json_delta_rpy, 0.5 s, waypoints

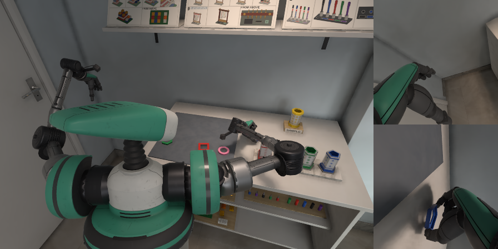R 574 -517 22, -8 -69 -72, 99 -11 -1, 34, tips 15 12 124, 15 79 125, 6 44 67, -10 40 60, -21 40 54. L 669 327 287, 0 0 -100, -100 0 0, 96, tips 15 12 123, 21 -106 124, 4 -106 125, -13 -107 122, -28 -104 102. Base. Camera -325 -173 784, 81 2 -59, -1 -100 -5

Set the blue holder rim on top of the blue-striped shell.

{"right": {"position": {"x": 3.8, "y": 4.3, "z": 9.7}, "rotation": {"roll": 13.0, "pitch": -1.7, "yaw": -0.2}, "grip": 0.20, "thumb": {"thumb_x": 0.7, "thumb_y": 11.5, "thumb_z": -0.9}, "index": {"index_x": 1.2, "index_y": -12.2, "index_z": -1.2}, "middle": {"middle_x": 0.0, "middle_y": 0.5, "middle_z": -4.3}, "ring": {"ring_x": -0.5, "ring_y": 1.4, "ring_z": -2.9}, "little": {"little_x": -0.1, "little_y": 1.2, "little_z": -2.6}}, "left": {"position": {"x": -0.1, "y": 0.2, "z": -0.6}, "rotation": {"roll": 0.0, "pitch": -0.1, "yaw": 0.1}}, "base": {"forward": 0.1, "left": 0.0, "turn_left": 0.0}}
